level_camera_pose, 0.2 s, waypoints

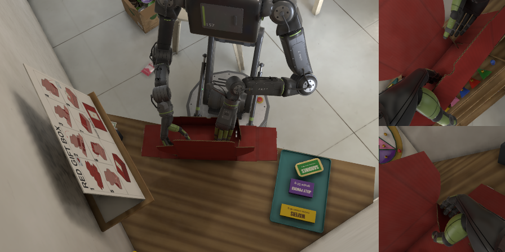R -162 1404 541, 72 49 -50, -68 35 -64, 55, tips 14 14 124, 23 90 125, 5 80 126, -13 79 121, -27 82 109. L 4 1462 628, -1 100 -5, 39 5 92, 96, tips 16 8 123, 21 -106 124, 1 -106 125, -13 -106 122, -28 -103 103. Base. Camera 2315, -9 91 40, 100 9 0
R460851385572549450432535436055t500500500i500500500m500500500r500500500l500500500 L501865407499600495539505592096t500500500i500500500m500500500r500500500l500500500 B500500500

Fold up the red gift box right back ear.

R458849390577548458439535429048t501498500i498485500m500500499r500503500l500502500 L501868408500600500540500592095t500499500m506506502l500498500
